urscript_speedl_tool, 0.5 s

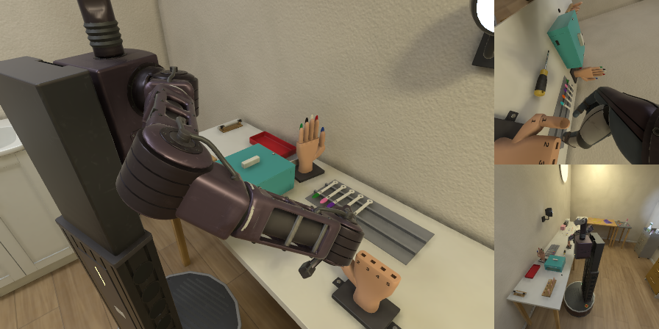R 191 468 407, 58 80 17, -19 -7 98, 19, tips 13 16 105, 13 58 106, 6 37 57, -8 36 50, -19 34 45. Base. Camera 644, -2 56 83, 100 4 0

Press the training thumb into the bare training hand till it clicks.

speedl(in_tool([-0.019, 0.010, 0.012, 0.78, 0.42, 1.38]), a=5)
rq_move(212)
set_thumb([0.000, 0.002, 0.000])
set_index([0.000, 0.000, -0.002])
set_middle([-0.002, 0.001, 0.004])
set_ring([0.000, -0.004, 0.007])
set_little([0.000, -0.002, 0.005])
set_base([0.000, 0.000, 0.000])
